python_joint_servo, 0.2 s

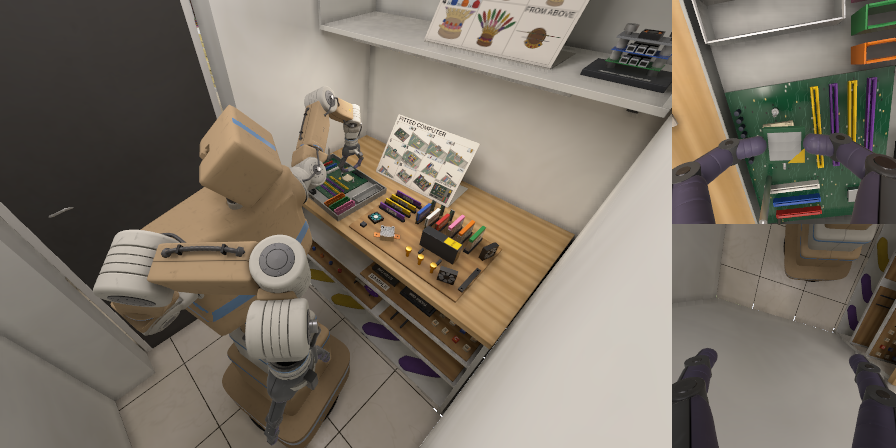R joints 153 3 -146 69 -85 72 35, 404 -243 379, 0 0 -100, 0 100 0, 126, tips 0 -74 146, 0 74 147. L joints 42 129 -104 81 -37 37 121, -74 724 88, 0 0 -100, -41 -91 0, 32, tips 0 25 130, 0 -23 130. Torso joints 479. Base. Camera 560 -347 953, -40 59 -70, 84 54 -3
right.servo_j([2.663, 0.061, -2.547, 1.200, -1.476, 1.251, 0.612])
right.gripper.move(0.126)
right.move_thumb(0.000, -0.074, 0.146)
right.move_index(0.000, 0.074, 0.147)
left.servo_j([0.730, 2.255, -1.819, 1.405, -0.638, 0.641, 2.119])
left.gripper.move(0.032)
left.move_thumb(0.000, 0.025, 0.130)
left.move_index(0.000, -0.023, 0.130)
torso.move(0.479)
base.move(0.000, 0.000, 0.000)

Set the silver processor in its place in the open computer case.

right.servo_j([2.662, 0.061, -2.548, 1.199, -1.476, 1.251, 0.612])
left.servo_j([0.795, 2.204, -1.921, 1.258, -0.635, 0.696, 2.143])
left.gripper.move(0.017)
left.move_thumb(0.000, 0.022, 0.129)
left.move_index(0.000, -0.018, 0.128)
